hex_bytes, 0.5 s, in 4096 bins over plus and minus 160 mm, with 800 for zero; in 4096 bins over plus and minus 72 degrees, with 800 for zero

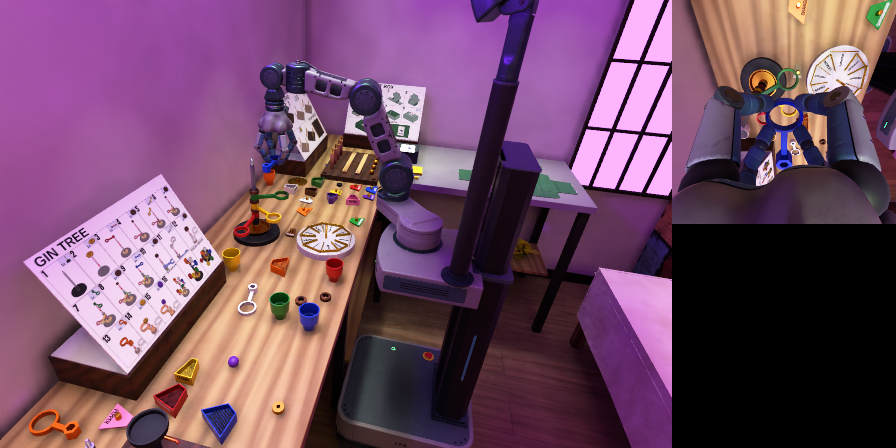R -180 500 1266, 0 100 0, 52 0 -86, 44, tips 0 -31 156, 32 0 157, 0 32 157, -31 0 156. Base. Camera 802, 2 51 86, 100 -4 0

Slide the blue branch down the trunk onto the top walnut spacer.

75F40569E7FE80881AD23800800800800800800800800800800800800800800800
